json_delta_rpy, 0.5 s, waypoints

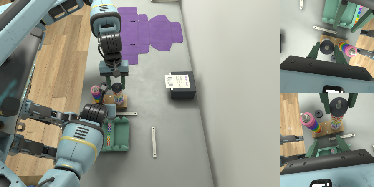R 424 -30 117, 0 58 -81, 100 0 0, 58. L 472 50 154, 0 -26 -97, -100 -1 0, 47. Base. Camera 574 -431 882, 0 52 -85, 100 -1 -1

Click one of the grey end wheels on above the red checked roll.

{"right": {"position": {"x": -0.1, "y": 0.0, "z": -0.2}, "rotation": {"roll": 0.1, "pitch": 0.0, "yaw": 0.0}}, "left": {"position": {"x": 0.0, "y": 0.0, "z": -4.4}, "grip": 0.58}, "base": {"forward": 0.0, "left": 0.2, "turn_left": 0.0}}
